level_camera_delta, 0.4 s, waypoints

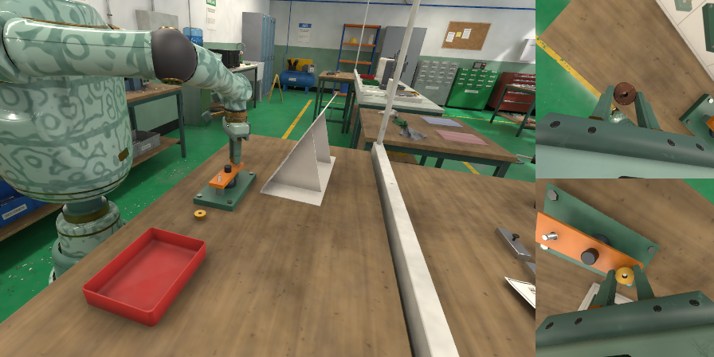R -84 337 793, -1 100 -1, -43 0 90, 28. L -127 281 1074, 33 94 10, 28 0 -96, 35. Base. Camera 425, 3 46 89, 100 -6 0

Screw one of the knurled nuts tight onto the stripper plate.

R500503500500595499490 L500500500500500500490 B500500500
